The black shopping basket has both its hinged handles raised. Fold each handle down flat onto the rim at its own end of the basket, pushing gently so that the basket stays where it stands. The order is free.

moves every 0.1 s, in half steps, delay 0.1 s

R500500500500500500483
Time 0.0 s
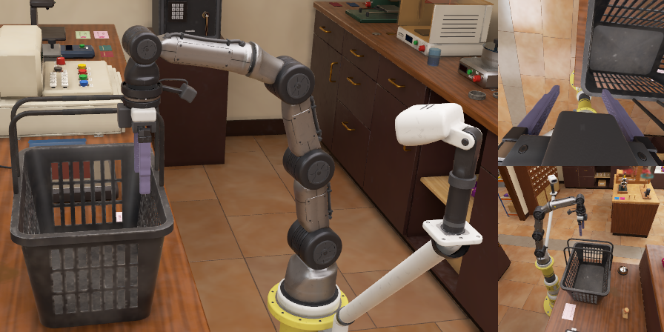C524 R461646553500600500476500597080e525604581

R494490515498500506500
R482472537495500516475
R472452557493500525500
R465438569493500532479
R460432575493500535500
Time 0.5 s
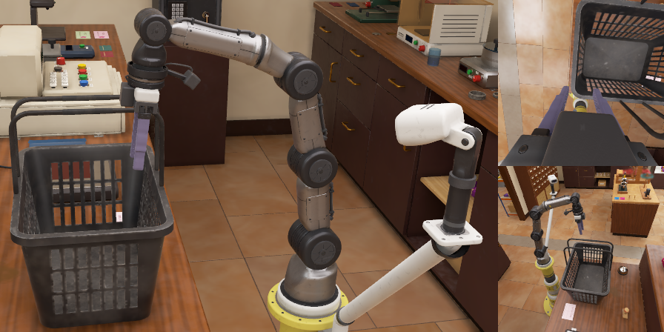C524 R456639562486599496476500597038e529603585

R459430577492500537500
R460434580491500536500
R459442584491500536500
R461458581493500532500
R467480573497502528500
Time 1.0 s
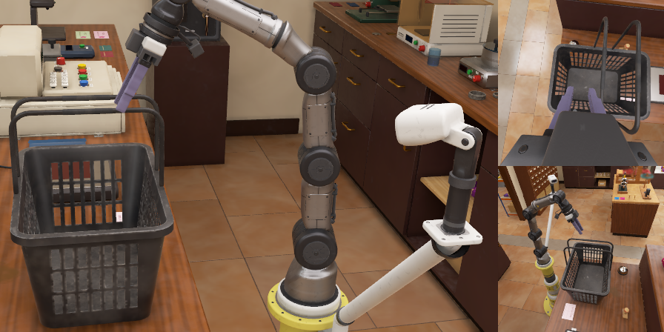C524 R445621585454588487475501597028e537602591

R477494550498502519500
R490498520498500509500
hold
hold
hold
R500504500
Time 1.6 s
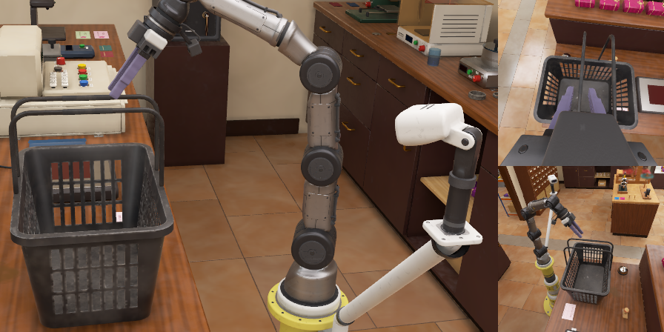C524 R441620593444582486476500597028e540601592

R500526500
R501546498
R502554494
R504554488
R507538470
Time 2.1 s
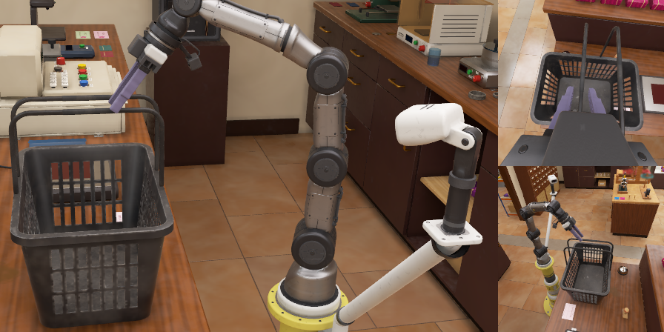C524 R441628592444582486476500597028e544601591

R512522451
R516520436
R518526430
R517536428
R517548428
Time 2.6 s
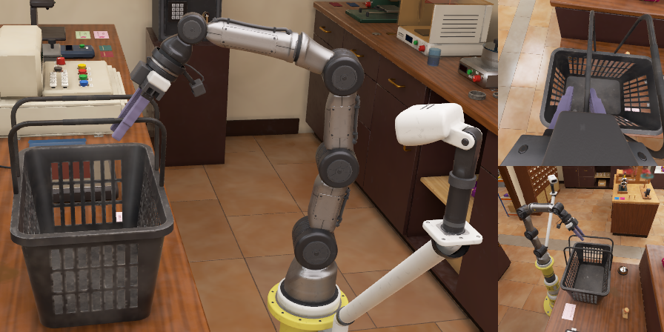C524 R444637579444582486476500597028e550602591

R516558432
R517564438
R514568445
R511568456
R508566466
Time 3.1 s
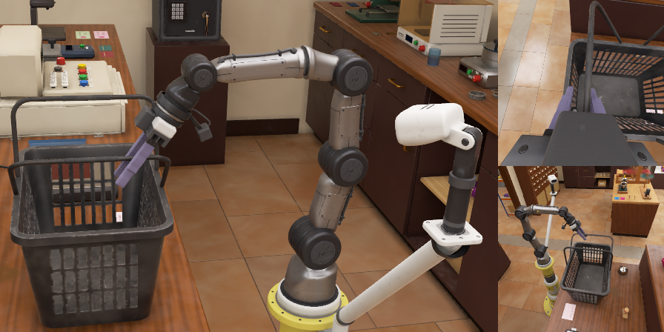C524 R449653561444582486476499597028e553603593

R507558475
R506546479
R505534484
R503518490
hold
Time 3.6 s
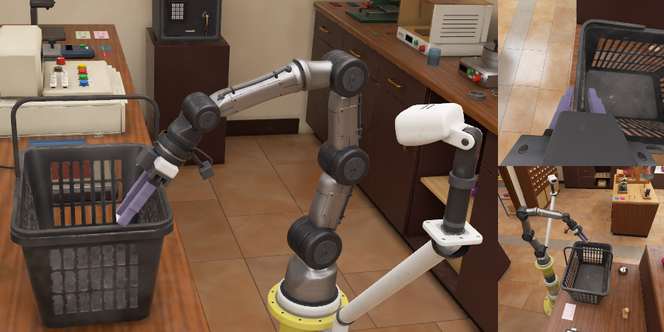C524 R450667553444582486476500597028e550603593

hold
hold
R496478512
R492452527
R490436543500502500500
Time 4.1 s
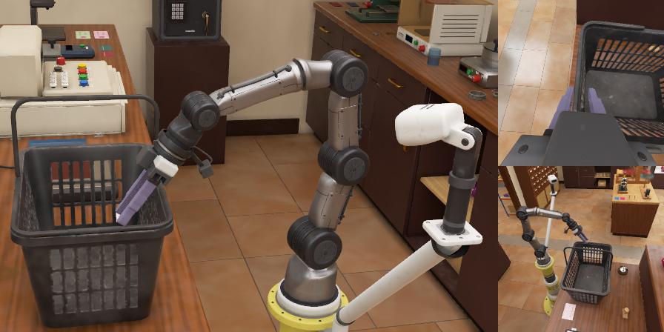C524 R450665555444582486476500597028e551603593

R489430554
R486428562
R485430566
R482432570
R483436572
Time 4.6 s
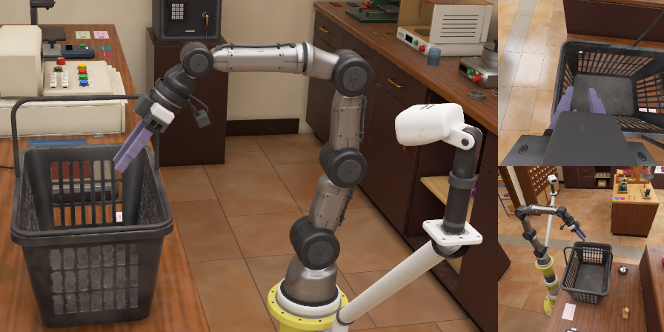C524 R446645571444582486476500597028e553602592

R483440575
R482444577
R480448580
R478450581
R479458584
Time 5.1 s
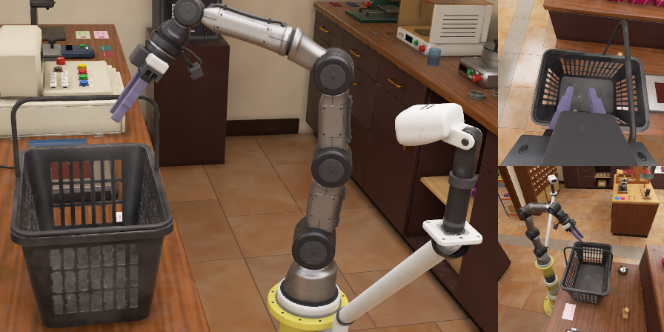C524 R441629593444582486476500597028e546601591

R482466584
R483478575
R485488559
R492496534
R497498510
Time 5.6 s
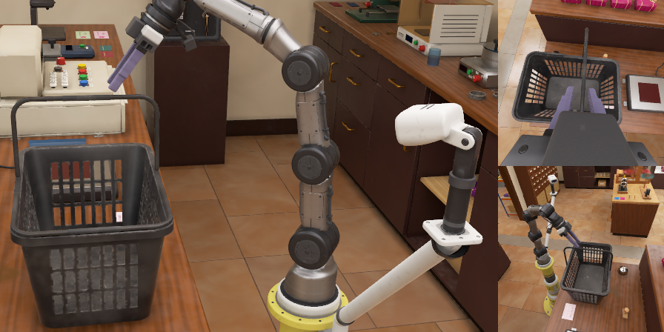C524 R437622612444582486476500597028e533602596

hold
hold
R500524500
R500546500
R498550509
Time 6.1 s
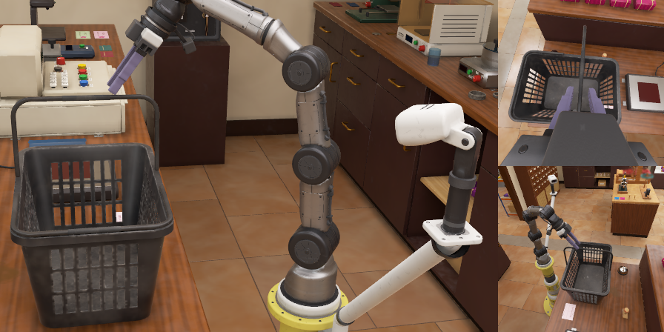C524 R436626613444582486476500597028e533602596

R494544521
R490530540
R487518553
R484520564
R482530570
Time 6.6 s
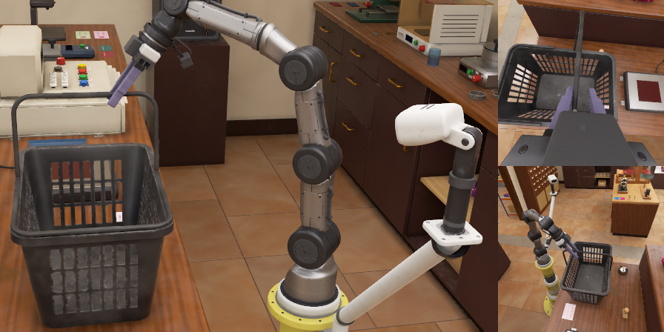C524 R434635623444582486476500597028e532603597

R482540570
R484550568
R485558566
R485564559
R487566550
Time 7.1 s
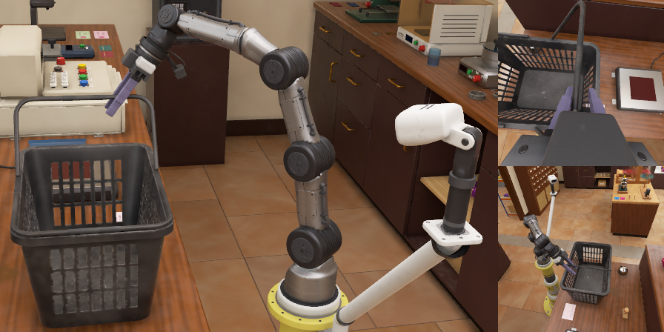C524 R429648641444582486476500597028e523606606

R490568543
R493562532
R493556522
R495544516
R498530516
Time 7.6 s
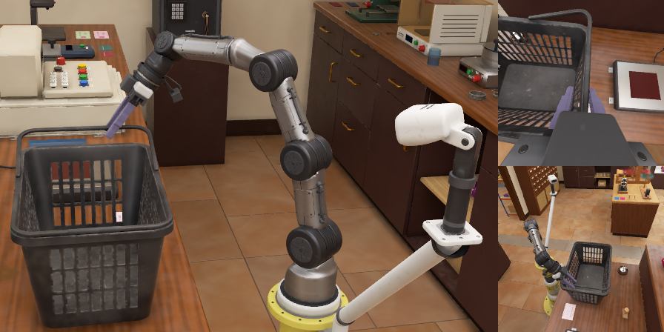C524 R427665651444582486476500597028e518609613

R499516512
hold
hold
hold
R501480496500498500500
R505458494500498500526
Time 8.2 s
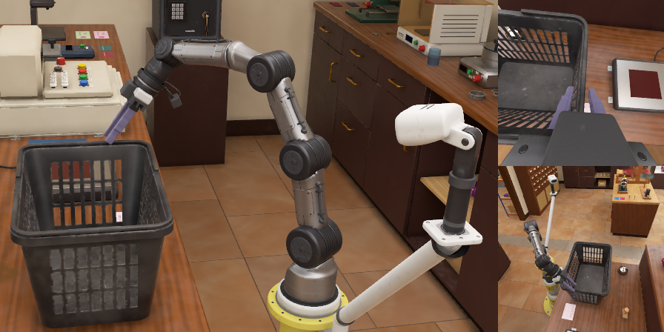C524 R427668653444582487477500597028e517610614

R512440487
R520432477500500500540
R526432469500500500532
R529438465
R529452469
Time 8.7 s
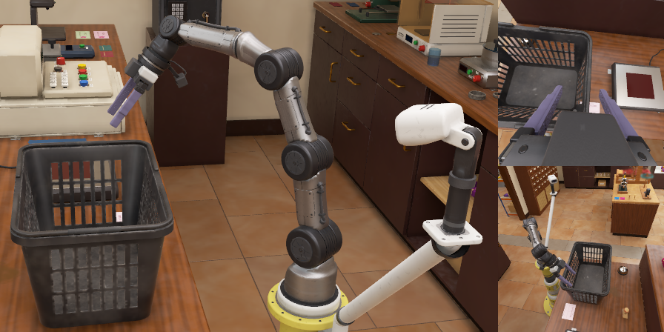C524 R431652648444582486476500597077e522607610

R524466475
R512482484
hold
R500500500
hold
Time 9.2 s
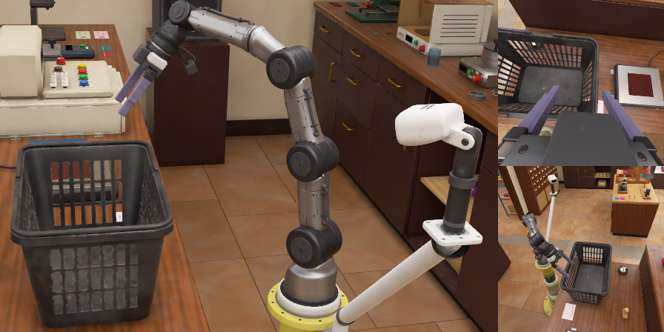C524 R436644642444582486476500597080e527605606

hold
hold
hold
hold
hold
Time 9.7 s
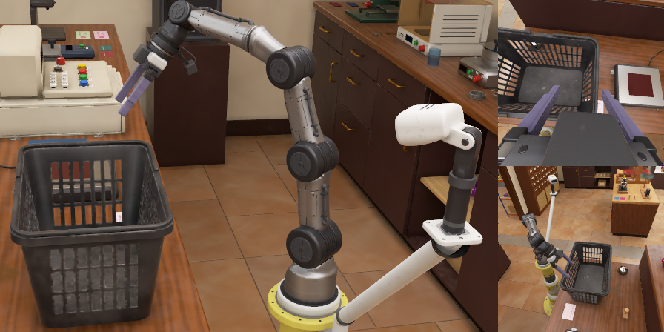C524 R436644642444582486476500597080e527605606

hold
hold
hold
hold
hold
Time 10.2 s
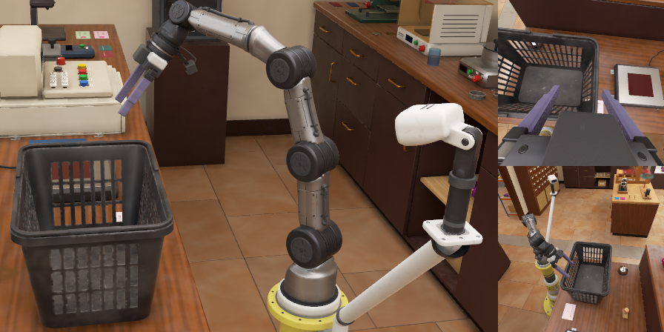C524 R436644642444582486476500597080e527605606

done
